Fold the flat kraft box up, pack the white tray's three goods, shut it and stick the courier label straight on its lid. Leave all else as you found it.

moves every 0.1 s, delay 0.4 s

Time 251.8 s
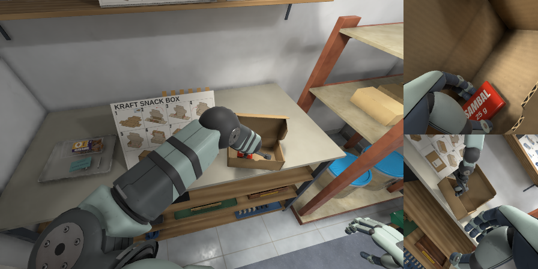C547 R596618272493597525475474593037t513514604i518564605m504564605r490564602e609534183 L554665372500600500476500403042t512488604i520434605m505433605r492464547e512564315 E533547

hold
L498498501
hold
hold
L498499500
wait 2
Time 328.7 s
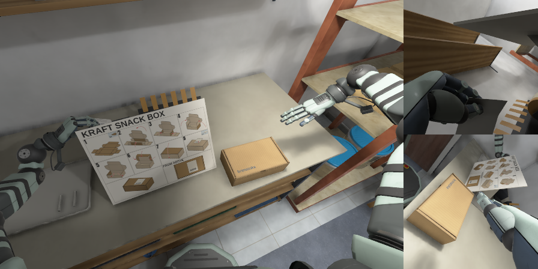C552 R599617355500600500401500488024t547587562i522620581m504628586r485621582e601554293 L406617353566548558464587468000t512463604i520455605m504455606r491464547e387593264 E498552

L515452501499501502500t501487495m499507496
Rm500501498 L530460500499502502500
Rm500502498 L543470500
L551479500500501500500
R500500499 L554485498500502500500
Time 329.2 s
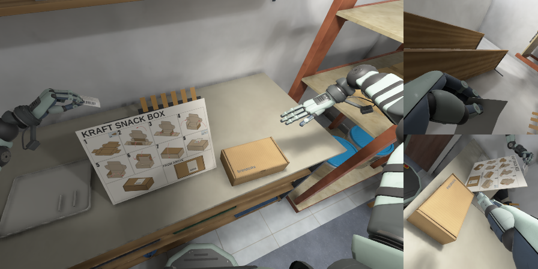C552 R599618355500600500401500488024t547587562i522620581m504628587r485622582e601554293 L405591356565552556461586466000t513463604i520455605m506456605r491464547e380575257 E498552

Rm500502497 L555488497
L555490495500502500500
L555492492
Rm500501498 L554494489501502499500
Rm500501498 L553497487
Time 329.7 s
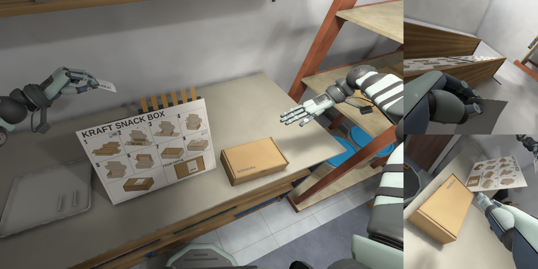C552 R599618355500600500401500488025t547587562i522620581m504629586r485622582e601555293 L427577356566553554459585466000t513463604i520455605m506455605r491464547e379567254 E498552

L553499485501501499500
L553500483501501499500
L553502482501501499500e509499520
L553502481501502499500
L552503481501502498500
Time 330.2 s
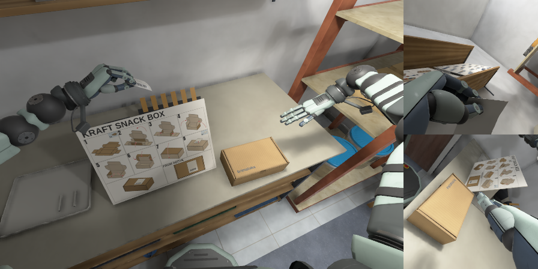C552 R599618355500600500401500488024t547587562i522620581m504627588r485622582e601555293 L456573352567552552459585468000t513463604i520455605m506455605r491464547e381564259 E498552

L552502481502501498500
L552504481
L552505481501501499500
L551510483501502498500
L550516486
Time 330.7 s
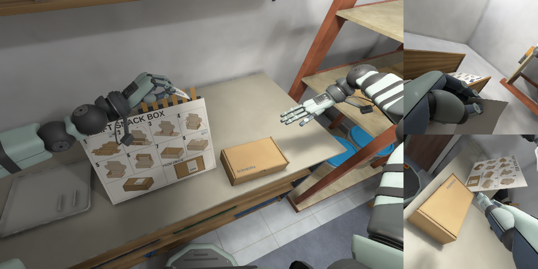C552 R599617355500600500401500488023t547588562i522620581m504627588r485622582e601554293 L485574344570550551460587470000t513463604i520455605m506455605r491464547e387561270 E498552

L548522489502501498500e540524537
L544528492502501498500e540534532
L540535494502501498500e542537527
L537538496502501497500e542540520
L536541497e541542514
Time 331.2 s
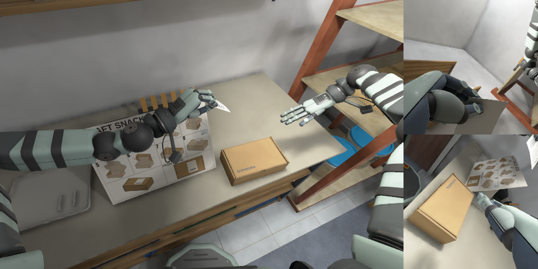C552 R599617355500600500401500488023t547588562i522620581m504627588r485622582e601554293 L513578335572548551461588472000t513463604i520455605m506455605r491464547e402563289 E498552

L535541498502500498500
L534541499502501498500
L534541499501501497500
L534542499501501498500
L534542499502500498500
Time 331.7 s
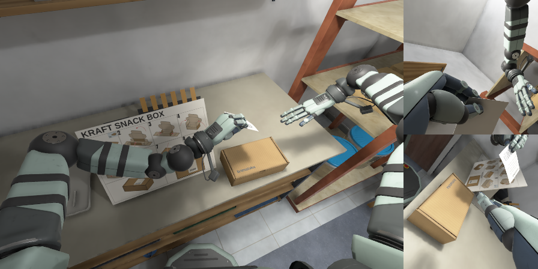C552 R599618355500600500401500488023t547588562i522620581m504627588r485622582e600554293 L535597333574544551464590475000t513463604i520455605m506455605r491464547e424582301 E498552

L530540499502500498500
L525539498
L515534499500500499500e524527483
L505528499e514522485
L498523498499500501500e506513490
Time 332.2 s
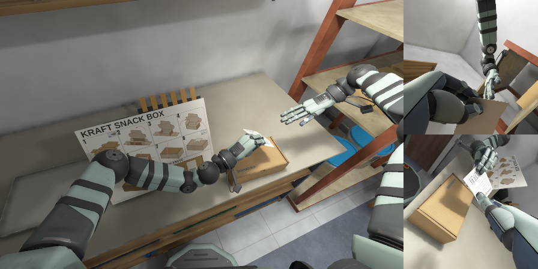C552 R598617355500600500401500488023t547588562i522620581m504627588r485622582e600554293 L552617333576540551467592478000t513463604i520455605m506455605r491464547e446602300 E498552

L495518497498500503500e500506495
R497504499 L495514497498500504500
R494514502 L495512496497500505500
R491521505 L495511496497500505500
R490523505 L495510497496500506500
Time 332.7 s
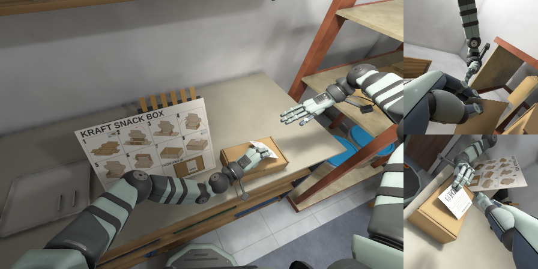C552 R598617355500600500401500488023t547588562i522620581m504627588r485622582e600554293 L561637332577538551468592479000t513463604i520455605m506455605r491464547e457614293 E498552

R492517503 L496508497497500505500
R496508500
hold
hold
hold
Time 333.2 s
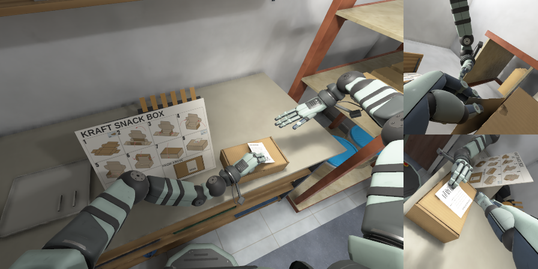C552 R596625357500600500401500488023t547588562i522620581m504627588r485622582e598560296 L559644331573548548460588474000t513463604i520455605m506455605r491464547e455614293 E498552

hold
R498498499
R497498499
R497498498
hold
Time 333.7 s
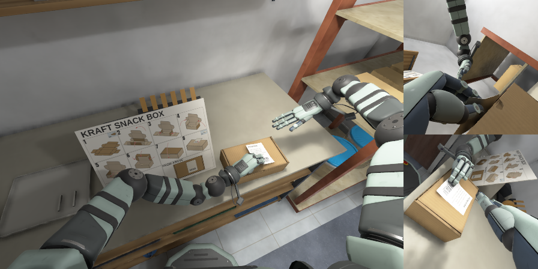C552 R595628358500600500401500488023t547588562i522620581m504627588r485622582e598561296 L558645330572551547457586472000t513463604i520455605m506455605r491464547e454613294 E498552

hold
hold
R492509492
R486519486
R483524484
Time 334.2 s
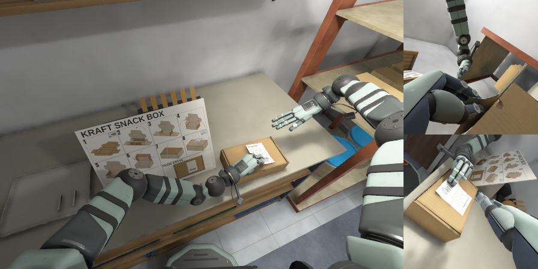C552 R595627358500600500401500488023t547588562i522620581m504627588r485622582e598561296 L558645330572551547457586472000t513463604i520455605m506455605r491464547e454613294 E498552

R483524484
R483524484500499500500
R484524485
R488523489
R492522492
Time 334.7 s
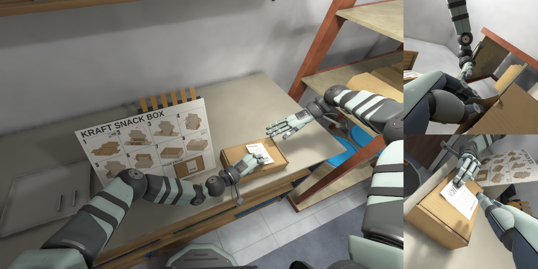C552 R590634354500600500401500488023t547588562i522620581m504627588r485622582e599558295 L558645330572551547457586472000t513463604i520455605m506455605r491464547e454613294 E498552

R495519495
R498514497
R499512498m500502497
R499512498
R499509498
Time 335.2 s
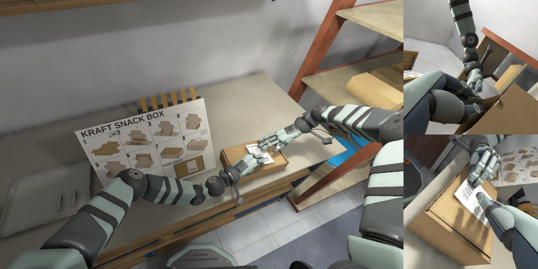C552 R584647348500600500401500487023t547588562i522620581m504627588r485622582e598560296 L558645330572551547457586472000t513463604i520455605m506455605r491464547e454613294 E498552

R499507498i501499502m499499501 L499500499500500499500
hold
Rm499498502r500499502
Ri501497503m499497502 Lt501490496i499505498m499505497
Ri501496504m499497503r500498503 Lt500497499i500502499m500502499
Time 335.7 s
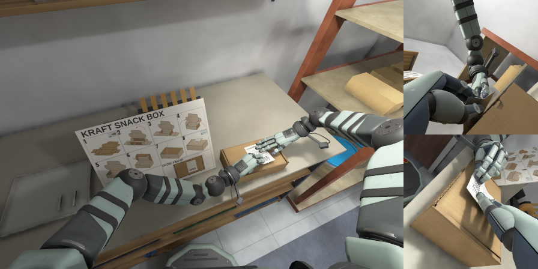C552 R583653348497600500401497487026t547588562i522622579m504631583r485622581e599565297 L558646331572551547457586472000t513463604i520455605m506455605r491464547e454613295 E498552

Rm499496503r500499501 Lt500501500i500499500m500499500
Ri501497503m499496503r500499501
Rm499496503r500498502 Lt500501500i500499500m500499500
Rm499497502 Li500499500m500498500
Ri501497503m499498501r500499501 Lt500503500i500497500m500496500
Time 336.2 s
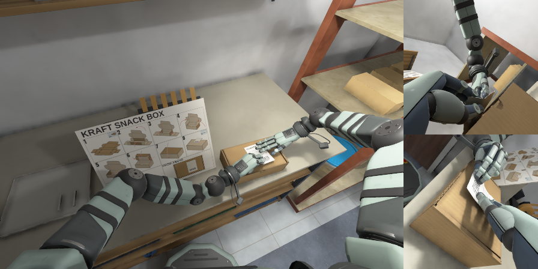C552 R583653348496600500401496487026t547588562i522622580m504631583r485623581e599565296 L558646331572551547457586472000t513464604i520454605m506455605r491464547e454613295 E498552

Rm499498500 Lt500508499i500493500m500493500r500501502
Ri501497503m499499499r500499500 Lt500511499i500492500m500493500r500502505
Ri501498503m499499499r500499500 Lt500511499i500495500r500502506
Rm499498499r500499500 Lt499509500m499498500r500501505
Ri500497504m499498501r500498501 Lt499509500i500501500r500500504
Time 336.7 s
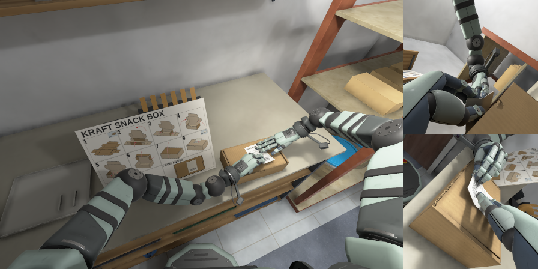C552 R583652348496600501401496487025t547588562i523620581m504631583r485622582e599565296 L558646331572551547457586472002t512467605i520452605m506452605r491464547e454613295 E498552

Rm499497502r500498501 Lt499509501
Rm499497503r499499500 Lr500500502
Rm499497504r499499500 L497501499t499509502
Rm499498505r499500498 L497499499
Rm500497505r499500498 L496496499t499509502
